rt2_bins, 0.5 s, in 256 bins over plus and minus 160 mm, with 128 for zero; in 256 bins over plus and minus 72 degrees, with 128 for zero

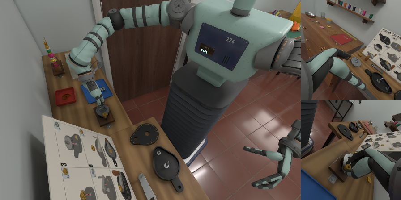R 513 -263 59, -1 -1 -100, 18 98 -2, 11, tips 12 27 104, 20 51 105, 5 50 105. L 339 322 154, 54 -71 -45, -72 -67 19, 81, tips 13 10 103, 18 -89 104, 3 -89 105. Base. Camera 682 184 601, -50 -42 -76, -71 70 8

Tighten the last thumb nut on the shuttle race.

0 128 128 128 127 129 36 255 128 128 128 128 128 128 128 127 127 128 128 128 128 128 128 0 128 128 128 128 128 128 128 128 128 128 128 128
